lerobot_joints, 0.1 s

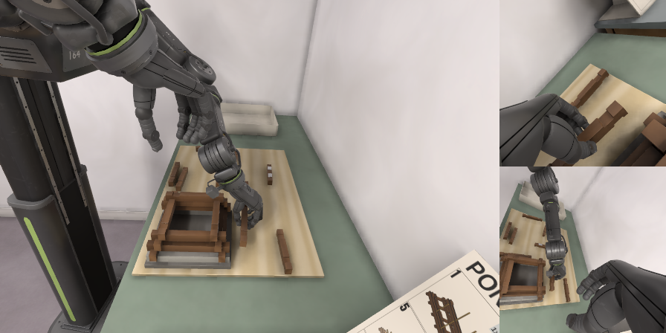R joints 130 86 -125 116 115 -62 -35, 425 -311 397, 0 0 -100, 50 86 0, 28, tips 12 19 105, 17 60 106, 3 60 105, -11 60 103, -23 62 91. L joints 53 -4 -92 58 25 -66 84, 514 -95 65, -12 -1 -99, -99 -7 12, 13, tips 13 -26 105, 18 -52 106, 4 -52 106, -11 -51 103, -23 -48 91. Torso joints 931. Base. Camera 557 -619 556, -7 85 -52, 99 13 8
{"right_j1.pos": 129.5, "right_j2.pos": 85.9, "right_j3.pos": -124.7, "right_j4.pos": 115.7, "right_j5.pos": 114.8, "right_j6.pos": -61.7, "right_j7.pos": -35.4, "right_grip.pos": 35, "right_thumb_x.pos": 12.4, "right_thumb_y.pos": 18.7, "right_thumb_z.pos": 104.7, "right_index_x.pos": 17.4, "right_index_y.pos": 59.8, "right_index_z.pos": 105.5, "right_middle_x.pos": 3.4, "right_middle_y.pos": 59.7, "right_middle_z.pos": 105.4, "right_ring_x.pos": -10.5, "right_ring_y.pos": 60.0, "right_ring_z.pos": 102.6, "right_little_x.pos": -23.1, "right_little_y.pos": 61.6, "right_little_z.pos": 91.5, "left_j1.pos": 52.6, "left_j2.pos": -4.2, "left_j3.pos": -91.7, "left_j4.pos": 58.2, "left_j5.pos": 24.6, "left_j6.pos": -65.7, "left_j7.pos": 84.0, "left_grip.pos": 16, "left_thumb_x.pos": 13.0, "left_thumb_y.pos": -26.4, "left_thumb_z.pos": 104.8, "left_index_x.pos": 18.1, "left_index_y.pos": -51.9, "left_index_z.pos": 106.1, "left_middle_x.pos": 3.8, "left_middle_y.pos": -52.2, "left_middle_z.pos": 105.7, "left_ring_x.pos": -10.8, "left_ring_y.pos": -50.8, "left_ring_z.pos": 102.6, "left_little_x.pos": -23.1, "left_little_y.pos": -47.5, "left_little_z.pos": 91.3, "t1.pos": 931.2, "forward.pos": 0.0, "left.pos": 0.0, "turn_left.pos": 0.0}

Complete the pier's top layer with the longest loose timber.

{"right_j1.pos": 129.6, "right_j2.pos": 86.0, "right_j3.pos": -124.7, "right_j4.pos": 115.7, "right_j5.pos": 114.8, "right_j6.pos": -61.8, "right_j7.pos": -35.4, "right_grip.pos": 35, "right_thumb_x.pos": 12.6, "right_thumb_y.pos": 18.2, "right_thumb_z.pos": 104.7, "right_index_x.pos": 17.4, "right_index_y.pos": 59.8, "right_index_z.pos": 105.5, "right_middle_x.pos": 3.5, "right_middle_y.pos": 59.7, "right_middle_z.pos": 105.4, "right_ring_x.pos": -10.5, "right_ring_y.pos": 60.6, "right_ring_z.pos": 102.6, "right_little_x.pos": -23.0, "right_little_y.pos": 61.8, "right_little_z.pos": 91.5, "left_j1.pos": 59.1, "left_j2.pos": 2.3, "left_j3.pos": -92.0, "left_j4.pos": 77.3, "left_j5.pos": 29.8, "left_j6.pos": -71.4, "left_j7.pos": 76.8, "left_grip.pos": 0, "left_thumb_x.pos": 12.7, "left_thumb_y.pos": -31.5, "left_thumb_z.pos": 103.5, "left_index_x.pos": 17.9, "left_index_y.pos": -48.3, "left_index_z.pos": 105.1, "left_middle_x.pos": 3.8, "left_middle_y.pos": -51.6, "left_middle_z.pos": 105.4, "left_ring_x.pos": -10.6, "left_ring_y.pos": -49.0, "left_ring_z.pos": 102.0, "left_little_x.pos": -23.1, "left_little_y.pos": -47.5, "left_little_z.pos": 91.3, "t1.pos": 930.9, "forward.pos": -0.1, "left.pos": 0.0, "turn_left.pos": 0.0}
